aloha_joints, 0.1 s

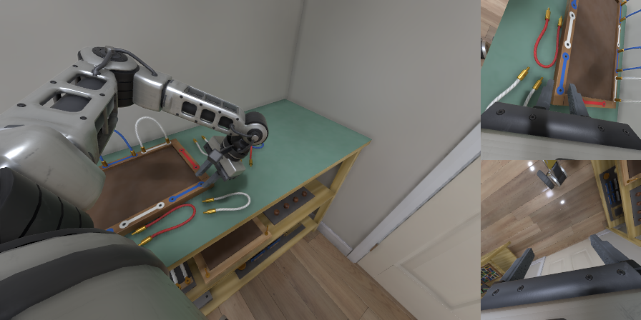R joints -2 135 6 132 -53 63 -109, 299 -290 1053, 0 0 -100, 56 83 0, 110. L joints 99 50 -120 108 -88 107 -135, 332 336 923, -41 51 -76, 30 86 42, 28. Torso joints 418. Base. Head 35 41. Camera 109 49 1299, 61 44 -66, 58 -81 0
[1.734, 0.876, -2.086, 1.882, -1.529, 1.874, -2.363, 0.26, -0.042, 2.348, 0.097, 2.307, -0.924, 1.105, -1.907, 1.00, 0.418, 0.000, 0.000, 0.000, 0.619, 0.721]

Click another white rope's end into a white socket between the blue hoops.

[1.726, 0.810, -2.085, 1.856, -1.458, 1.856, -2.480, 0.26, -0.043, 2.346, 0.099, 2.307, -0.926, 1.106, -1.905, 1.00, 0.419, 0.000, 0.000, 0.000, 0.619, 0.722]
